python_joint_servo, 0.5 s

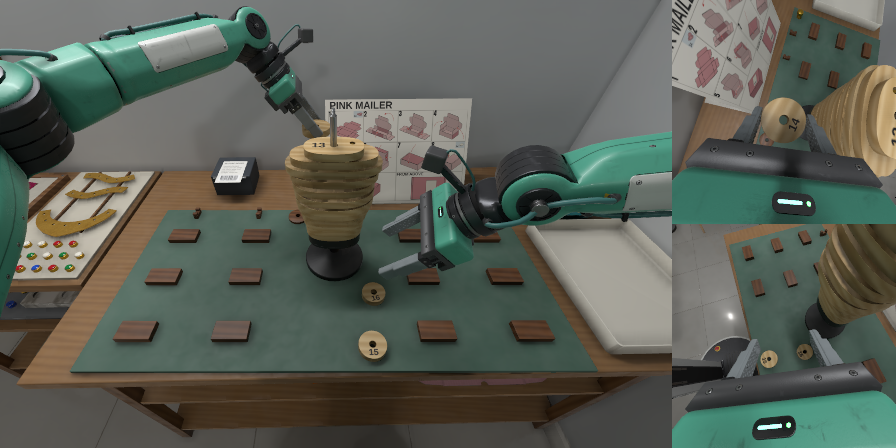R joints 129 51 -128 134 -73 27 -12, 447 -85 1042, 17 66 -73, 98 -17 8, 74. L joints 105 20 -103 56 135 -71 128, 764 47 1097, 2 -57 -82, -99 -10 5, 63. Torso joints 603. Base. Head 0 44. Camera 139 -1 1397, 72 0 -70, 0 -100 0
right.servo_j([2.254, 0.881, -2.237, 2.339, -1.273, 0.467, -0.209])
right.gripper.move(0.074)
left.servo_j([1.830, 0.342, -1.795, 0.984, 2.349, -1.233, 2.226])
left.gripper.move(0.063)
torso.move(0.603)
base.move(0.000, 0.000, 0.000)
head.move(0.003, 0.766)

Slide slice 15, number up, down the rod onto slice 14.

right.servo_j([1.876, 0.852, -2.177, 2.395, -1.879, 0.522, 0.202])
left.servo_j([2.035, 0.535, -1.816, 1.355, 2.328, -1.168, 2.548])
left.gripper.move(0.053)
head.move(0.006, 0.767)
